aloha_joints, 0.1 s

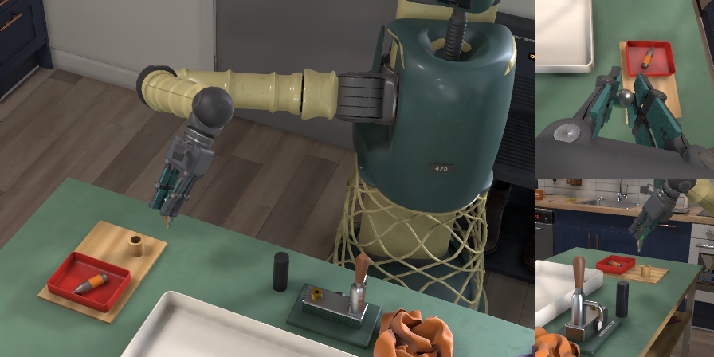R joints 126 90 85 117 68 99 -124, 598 -654 1052, 50 -39 -77, -61 -79 0, 20. Torso joints 439. Camera 1939 -402 2323, -75 -2 -66, -6 100 4
[2.192, 1.570, 1.491, 2.044, 1.192, 1.721, -2.156, 0.18, 0.439]

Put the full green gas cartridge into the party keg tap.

[2.195, 1.510, 1.472, 2.088, 1.239, 1.689, -2.120, 0.01, 0.439]
